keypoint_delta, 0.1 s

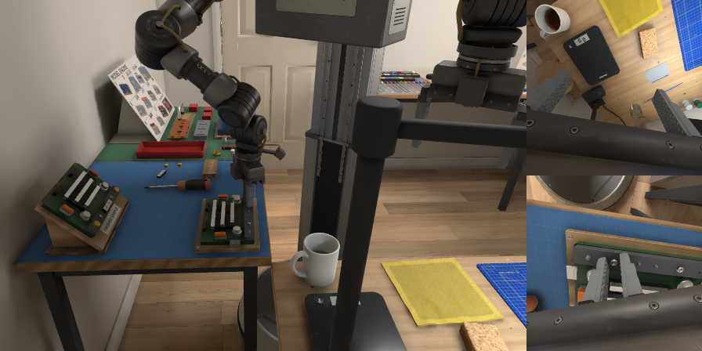R -32 542 881, 0 100 0, 42 0 -91, 17. L 298 227 525, 0 100 0, 81 0 -59, 110. Camera 590, 1 47 88, 100 -2 0

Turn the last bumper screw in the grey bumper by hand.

R500500500507500484493500515 L500500500
